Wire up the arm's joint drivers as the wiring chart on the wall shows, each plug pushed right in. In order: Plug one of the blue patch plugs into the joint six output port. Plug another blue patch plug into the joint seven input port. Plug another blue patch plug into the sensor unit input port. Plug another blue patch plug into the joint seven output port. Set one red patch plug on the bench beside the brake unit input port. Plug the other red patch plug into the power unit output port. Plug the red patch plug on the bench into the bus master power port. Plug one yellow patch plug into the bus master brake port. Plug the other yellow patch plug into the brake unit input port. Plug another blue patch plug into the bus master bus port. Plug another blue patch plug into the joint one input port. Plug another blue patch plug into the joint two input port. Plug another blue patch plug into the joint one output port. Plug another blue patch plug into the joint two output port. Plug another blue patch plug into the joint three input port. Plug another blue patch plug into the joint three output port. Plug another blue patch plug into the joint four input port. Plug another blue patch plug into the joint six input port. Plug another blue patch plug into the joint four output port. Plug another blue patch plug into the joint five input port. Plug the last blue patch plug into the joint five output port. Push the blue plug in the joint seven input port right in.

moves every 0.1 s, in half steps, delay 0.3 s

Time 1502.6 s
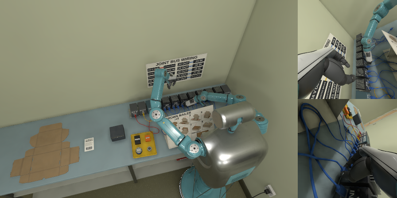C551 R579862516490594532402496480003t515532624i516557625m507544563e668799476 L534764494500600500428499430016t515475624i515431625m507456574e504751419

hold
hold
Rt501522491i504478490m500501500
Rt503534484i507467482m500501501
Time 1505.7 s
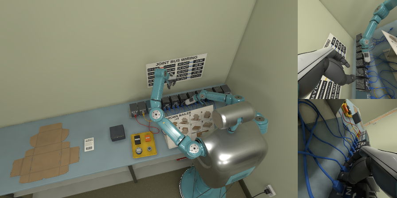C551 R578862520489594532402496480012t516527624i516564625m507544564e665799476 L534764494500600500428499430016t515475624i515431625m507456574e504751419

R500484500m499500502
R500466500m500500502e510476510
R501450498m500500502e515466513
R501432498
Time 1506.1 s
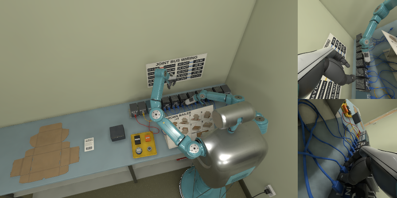C551 R578861520489594532402496480015t515526624i515568626m506544572e665799476 L534764494500600500428499430016t515475624i515431625m507456574e504751419

R500418497m500500502
R501410496
R501408496
R501408498
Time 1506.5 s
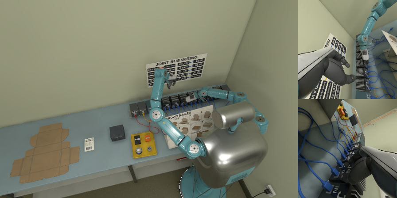C551 R578849519489594532402496480014t515526624i515567626m506543573e668793478 L534764494500600500428499430016t515475624i515431625m507456574e504751419

R500408497e507448507
R501408496
R502408497
R500408497
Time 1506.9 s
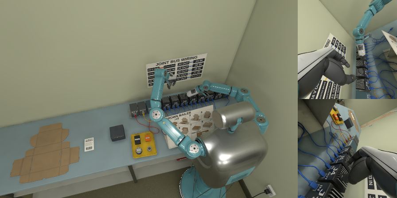C551 R578829518489594532402496480014t515526624i515567626m507543574e671784480 L534764494500600500428499430016t515475624i515431625m507456574e504751419

R500408497
R499410492500502500500e498450499 L502504494500504500500
R497410483500508500500e500446497 L508508486502508501500
R492412470500514500500e495446497 L515516472503516502500
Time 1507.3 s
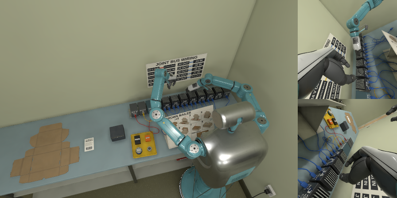C551 R578809518489594532402496480014t515526624i515567626m506543574e671773481 L534764494500600500428499430016t515475624i515431625m507456574e504751419

R485414455500520500500e492442494 L521524456505524503500
R482416443500526500500e491436491 L528534444505532503500
R480416432498530499500e486434485 L532538434507538505500
R477416425500532500500e475426480 L538540426507542505500
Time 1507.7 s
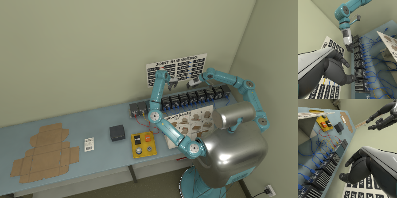C551 R577790513492594533401496487014t515526624i515567626m507543574e671762481 L537767489498600502422500437016t515475624i515431625m507456574e502753417

R477420425500534500500e467424474 L537546423508544503500
R476418427499534502500 L536544425509544501500
R477418425497534500500 L536544425507544500500
R477418425497536500500 L538544426507544500500
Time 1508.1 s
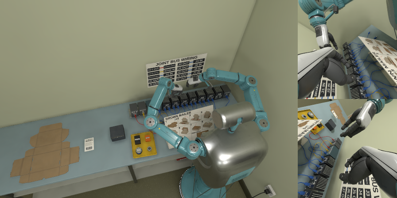C551 R573772498500594534401496510014t515526624i515567626m507543574e667748478 L544775475496600508408499461016t515475624i515431625m507456574e495760411

R477418425500536500500 L538544426507544500500
R476418427500534500500 L536544425507542500500e486526475
R476416427500534500500 L535544427508542499500e485524472
R477418425500534500500e440436416 L535544427508544499500
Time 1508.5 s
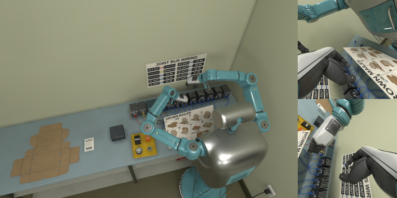C551 R569754482508594532407496536014t515526624i515567626m507543574e658732470 L552785460498599516400500493016t515475624i515431625m507456574e490768404

R477420425500534500500e443434396 L535544427508544499500
R479424433500532500500e446442386 L534540431507540497500
R481432440500528500500e446462396 L528536439505534496500
R486448454500522500500 L522528455505528496500
